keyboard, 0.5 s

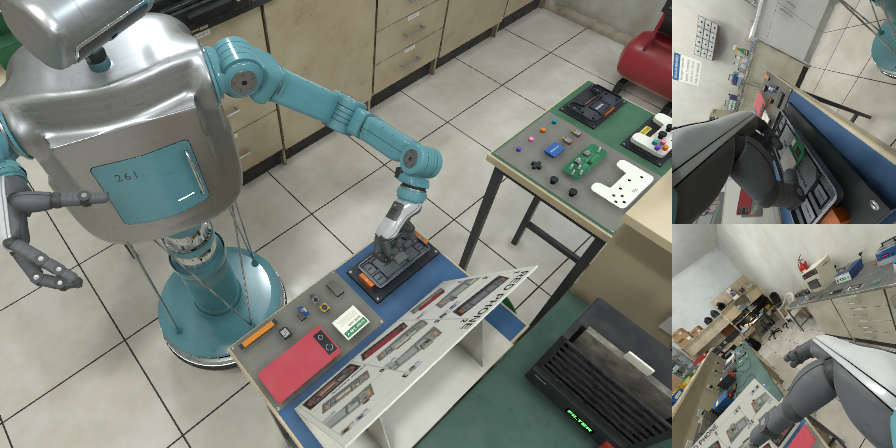R -344 502 349, 97 23 -9, -13 19 -97, 96, tips 15 -12 123, 21 106 124, 4 106 125. L 122 904 564, 25 90 -34, 78 2 62, 21, tips 17 -22 106, 17 -72 108, 6 -44 74. Base. Camera 930, -2 81 59, 100 2 0

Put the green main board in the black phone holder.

L> f6
